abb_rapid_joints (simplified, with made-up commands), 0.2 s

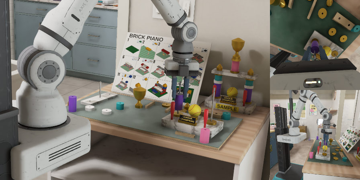R joints 24 29 109 0 42 115, 521 -200 115, 0 0 -100, 66 -75 0, 28. Torso joints 485. Base. Camera -814 -917 568, 79 54 -28, 57 -82 5
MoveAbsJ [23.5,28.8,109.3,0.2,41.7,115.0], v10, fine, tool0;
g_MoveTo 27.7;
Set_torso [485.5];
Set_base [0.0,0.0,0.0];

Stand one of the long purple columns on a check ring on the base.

MoveAbsJ [23.5,30.1,109.7,0.2,39.8,114.9], v80, fine, tool0;
g_MoveTo 22.6;
Set_base [0.1,0.0,0.0];
